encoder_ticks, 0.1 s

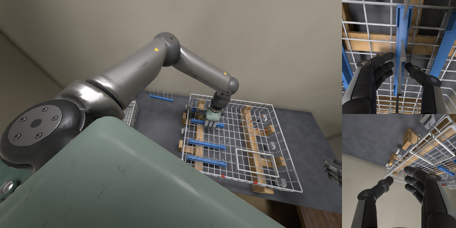R joints 110 98 -112 107 -54 18 -43, 494 -451 266, 46 45 -77, -81 57 -16, 25, tips 0 -22 145, 23 20 147, 0 21 146, -23 20 147. L joints 91 8 -117 82 -63 6 6, 522 18 87, -4 -2 -100, 93 36 -4, 25, tips 0 23 144, 23 -20 146, 0 -20 146, -23 -21 146. Torso joints 849. Base. Camera 113 34 731, 45 29 -85, 54 -84 0
3297,3158,779,3269,1428,2258,1555,25,0,-22,145,23,20,147,0,21,146,-23,20,147,3078,2136,715,2982,1336,2119,2120,25,0,23,144,23,-20,146,0,-20,146,-23,-21,146,849,0,0,2048

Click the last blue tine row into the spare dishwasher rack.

3297,3158,779,3269,1428,2258,1555,25,0,-22,145,23,21,146,0,20,146,-23,21,147,3078,2136,714,2982,1336,2119,2120,26,0,23,145,23,-20,146,0,-21,146,-23,-21,146,849,0,0,2048
